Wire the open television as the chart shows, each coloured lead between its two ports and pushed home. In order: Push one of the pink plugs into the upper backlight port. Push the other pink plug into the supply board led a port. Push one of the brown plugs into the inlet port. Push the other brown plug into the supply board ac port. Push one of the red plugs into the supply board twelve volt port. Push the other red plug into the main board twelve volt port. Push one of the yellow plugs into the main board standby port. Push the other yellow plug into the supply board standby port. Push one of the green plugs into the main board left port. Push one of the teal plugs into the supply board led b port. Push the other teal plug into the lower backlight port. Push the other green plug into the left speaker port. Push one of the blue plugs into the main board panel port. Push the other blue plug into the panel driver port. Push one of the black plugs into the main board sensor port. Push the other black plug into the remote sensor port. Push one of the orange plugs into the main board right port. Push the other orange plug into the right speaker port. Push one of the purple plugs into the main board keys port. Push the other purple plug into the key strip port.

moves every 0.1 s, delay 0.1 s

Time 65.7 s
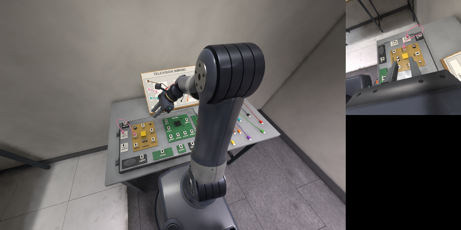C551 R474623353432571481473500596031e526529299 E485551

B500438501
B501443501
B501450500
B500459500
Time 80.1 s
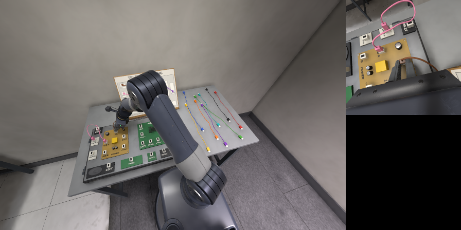C551 R407661352443581485475500597014e483554319 E485551

R499514499501500498500
R500510499
R501505500
R502501500
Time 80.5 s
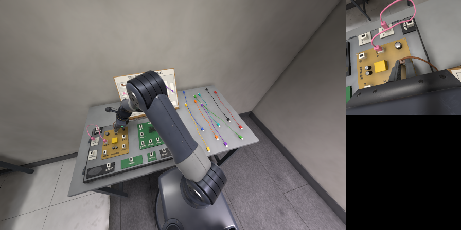C551 R407661352443581486475499597014e482555319 E485551

R502500500
hold
hold
R502496500
R502493500
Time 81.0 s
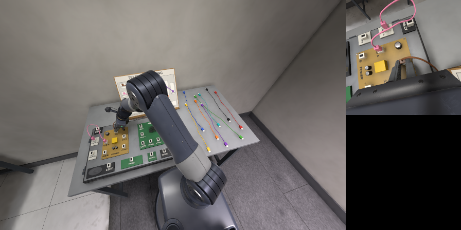C551 R407661352444582486475500597014e483554318 E485551

R502488500
R502483500
R502479500
R502478501
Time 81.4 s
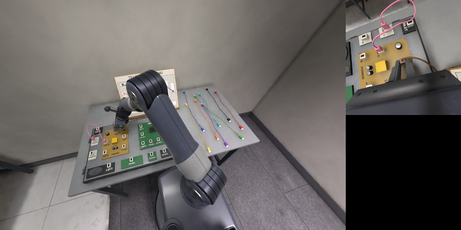C551 R407659352445582486475500597014e484553317 E485551

R500476503
R498471509
R493472523
R489478536
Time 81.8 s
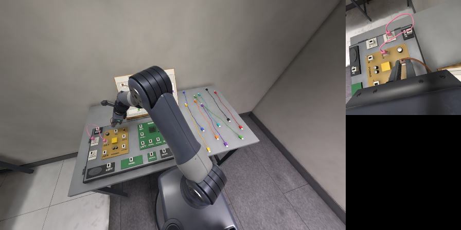C551 R407648354444582486475499597014e487549315 E485551

R488486542
R489490540
R491494534
R493495527
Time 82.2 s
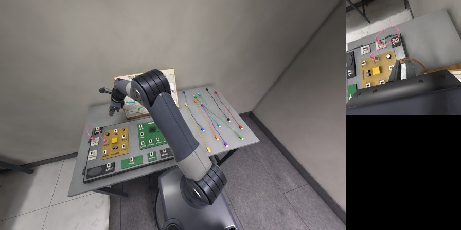C551 R402641371445582485475500597014e485556322 E485551

R495496518
R498497510
hold
R501498500
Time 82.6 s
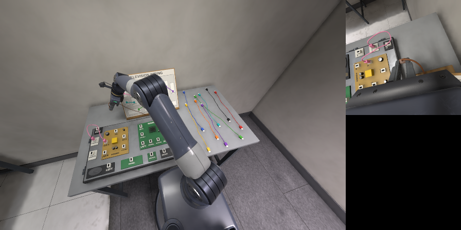C551 R399640380445582486475500597014e483563327 E485551

hold
hold
B500501500
B500507500
B500518500
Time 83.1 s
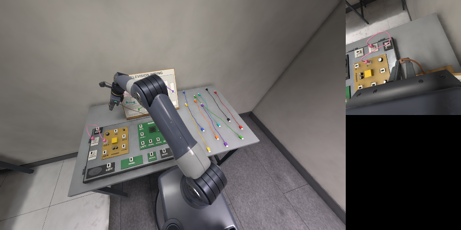C551 R399639380444582486475500597014e483563327 E485551

B500531500
B500543500
B500551500
B500558500
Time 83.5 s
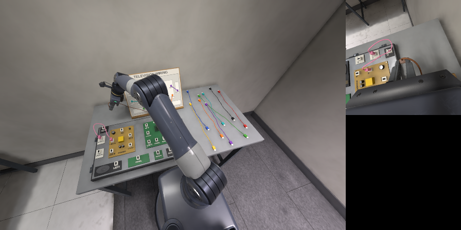C551 R399639380444582486475500597014e483563327 E485551

B500560500
B499562500
B499559500
B500554500
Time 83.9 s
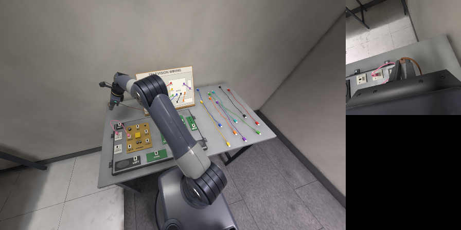C551 R399640380444582486475500597014e483563327 E485551

B500546500
B500536500
B500525500
B500512500
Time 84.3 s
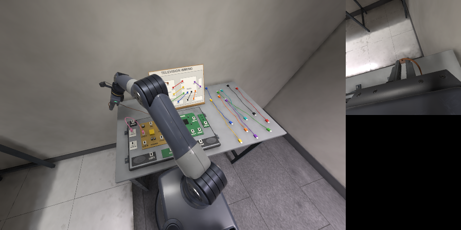C551 R399639380444582486475500597014e484563328 E485551

hold
hold
hold
hold
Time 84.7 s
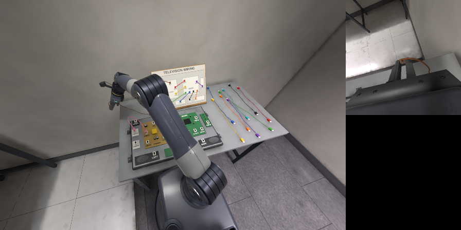C551 R399639380444582486475500597014e483563327 E485551

hold
hold
hold
R489499498
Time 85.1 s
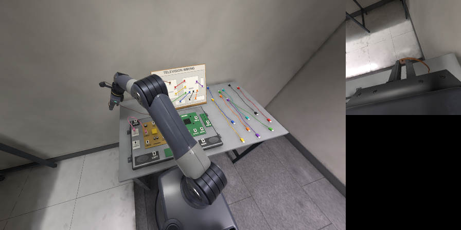C551 R399639380444582486475500597014e483563327 E485551

R477499497
R471500498
R475501500
R496506506
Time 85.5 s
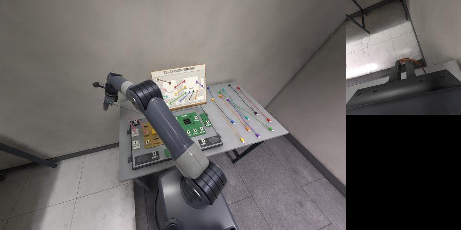C551 R389640379445582486475500597014e478568328 E485551

R520511512
R537513516
R544515515
R547515513
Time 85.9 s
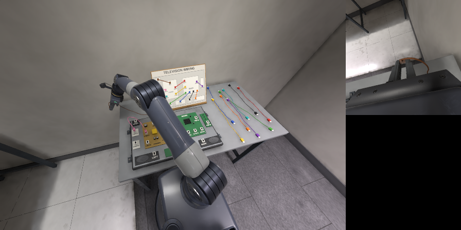C551 R398645385444582486475500597014e480570331 E485551

R546515510
R546516508
R543515506
R539513503
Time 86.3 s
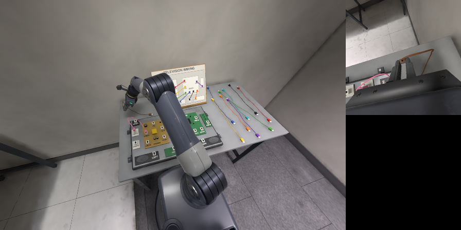C551 R418653389444582486475500597014e489565334 E485551

R533510497
R525507490
R518504484
R511501480
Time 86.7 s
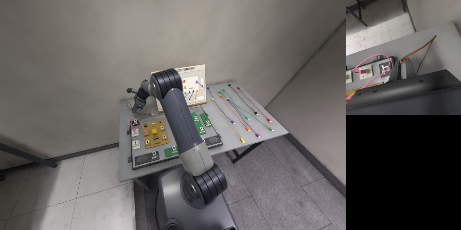C551 R430657387444582486475499597014e496561335 E485551

R507499478
R506498478
R506496480
R505495483
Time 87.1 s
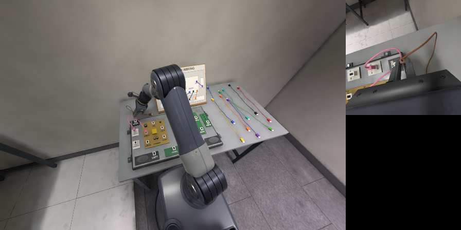C551 R434657378444582486475499597014e498555331 E485551

R504496485499499500500
R503497490
R502498495
hold
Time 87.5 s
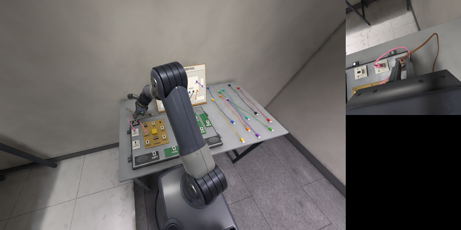C551 R435656373445582485474500597014e499552327 E485551

R501499499
hold
hold
hold
R497502496
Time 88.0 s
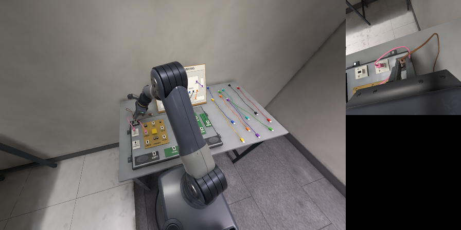C551 R435656373445582485474500597014e499552327 E485551

R494504493
R495506494
R499505498
R503503501
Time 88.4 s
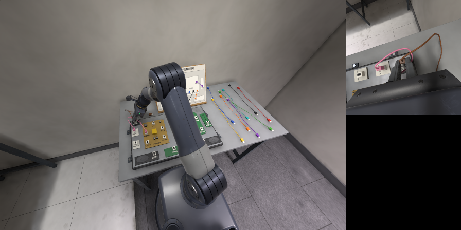C551 R433658371445582485474500597014e497552327 E485551

R506501504
R506500504
R505500503
R503500502
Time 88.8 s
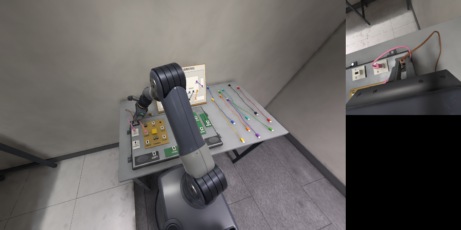C551 R434659373445582485474500597014e498553328 E485551

R502501500
R501505499
R501507499
R500507499
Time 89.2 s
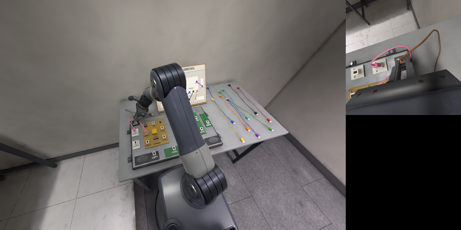C551 R435660373444582485474500597014e498554329 E485551

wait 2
R500506499
R500505499
R499508499
R498511499
hold
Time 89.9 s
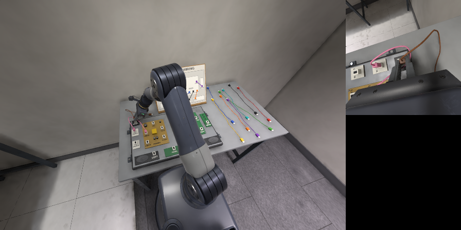C551 R435660374444581485474500597014e497554330 E485551

hold
R500503499
R501496499
R500495499
R499496499
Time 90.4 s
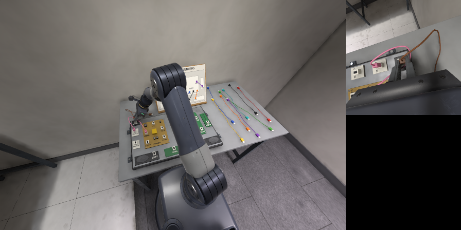C551 R435659373444582485474500597014e498553329 E485551

R499500499
R500503499
R501506500
R501509500
